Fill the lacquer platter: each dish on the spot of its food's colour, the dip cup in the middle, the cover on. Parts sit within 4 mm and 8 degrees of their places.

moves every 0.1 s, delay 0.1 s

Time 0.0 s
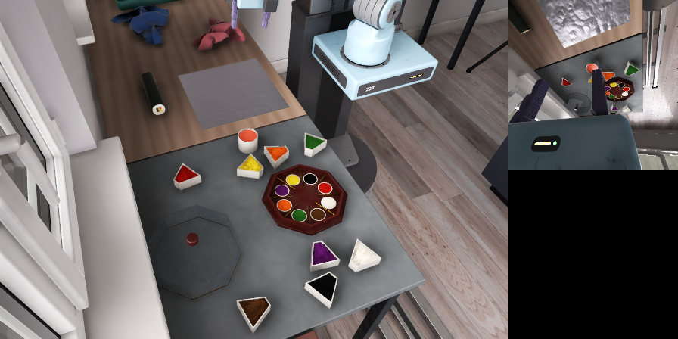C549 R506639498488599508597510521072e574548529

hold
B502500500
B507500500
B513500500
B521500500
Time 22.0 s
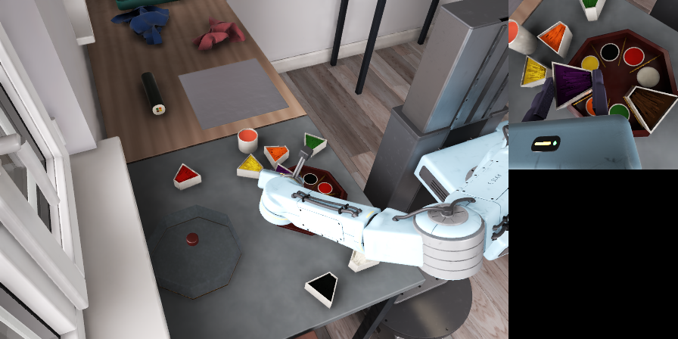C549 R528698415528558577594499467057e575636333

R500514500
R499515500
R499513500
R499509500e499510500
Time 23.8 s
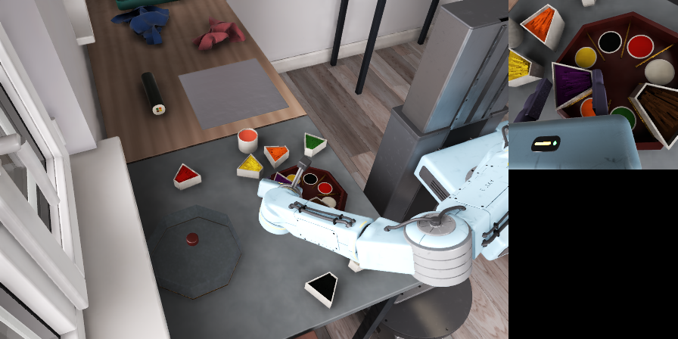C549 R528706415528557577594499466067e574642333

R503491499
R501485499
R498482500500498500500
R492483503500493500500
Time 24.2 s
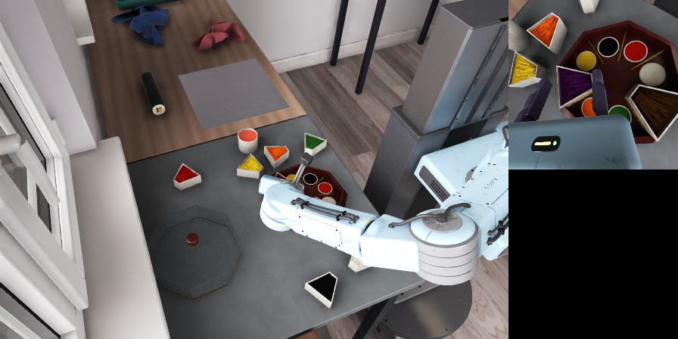C549 R528701415527558577595499468067e575637332

R485486505500489500500
R475492506500485500500
R468497507500483500500
R465500508501483500500e494505506
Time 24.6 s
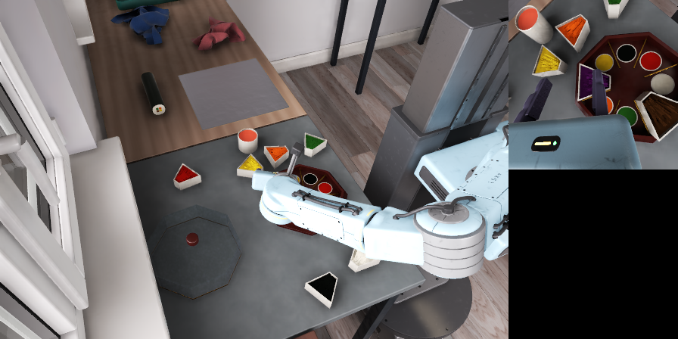C549 R518697418510558581599499488067e574634334

R464500509501482501500
R463500509500482500500
R463500508500483500500
R462500508500482500500
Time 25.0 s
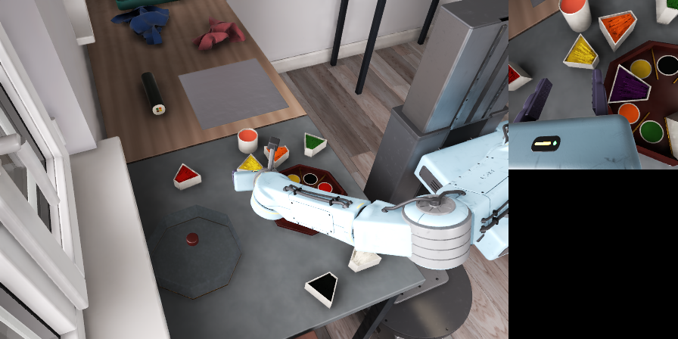C549 R502697422489557581599499514067e570634339

R462500507500482500500
R463499508500482501500
R462500508500482501500
R462501508500482500500
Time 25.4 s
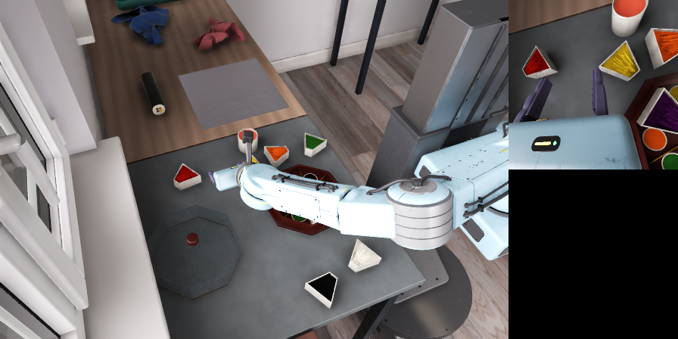C549 R486697425467557575591500540067e565633347

R462501508500482500500
R462501507500482500500
R462502507500482500500
R465504507499483500500
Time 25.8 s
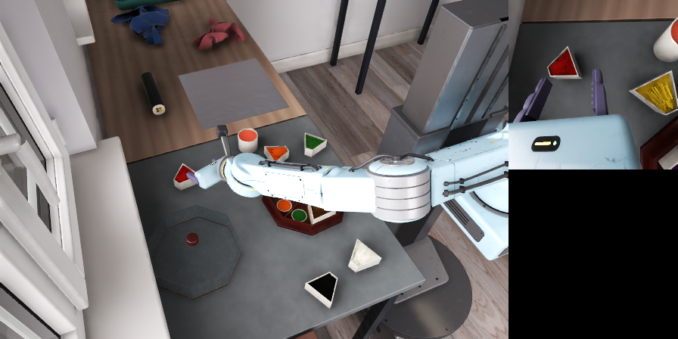C549 R469697429448557564577499563067e558631359

R471505506499484500500
R480505503500488501500
R489505502500493501500
R495504500500496500500
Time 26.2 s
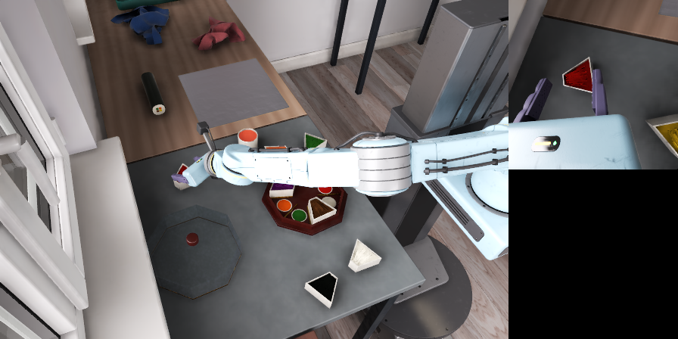C549 R459699430437557553565500576067e555631369

R498502501
R500501500
hold
hold
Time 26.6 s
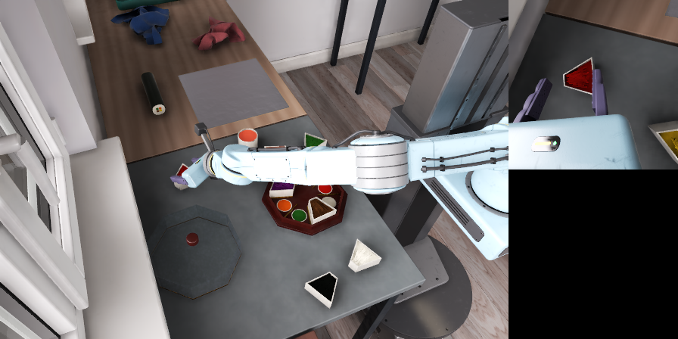C549 R459700430437557553564500577067e555631370

hold
R498503502500501500500
R495507504
R494512504500501499500
R496515503
